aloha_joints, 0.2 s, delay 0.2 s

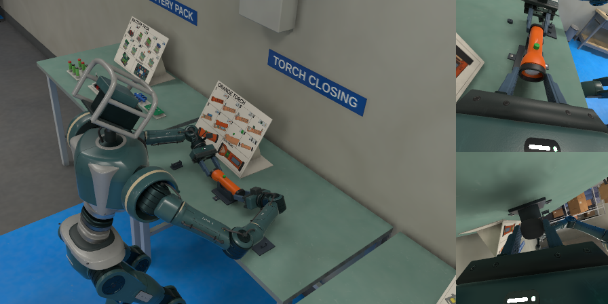R joints 51 45 -60 74 -49 68 -81, 506 -145 58, -4 91 -41, -100 0 10, 44. L joints 44 30 -47 78 -71 68 -67, 506 44 60, -5 -90 -44, -100 2 9, 52. Torso joints 351. Base. Camera -531 -1260 1339, 53 62 -58, 78 -62 5
[0.775, 0.528, -0.820, 1.363, -1.242, 1.183, -1.165, 0.47, 0.884, 0.787, -1.040, 1.297, -0.862, 1.193, -1.421, 0.40, 0.351, 0.000, 0.000, 0.000]

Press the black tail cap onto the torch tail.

[0.780, 0.508, -0.831, 1.363, -1.257, 1.166, -1.150, 0.35, 0.885, 0.770, -1.046, 1.307, -0.874, 1.173, -1.405, 0.29, 0.351, 0.000, 0.000, 0.000]
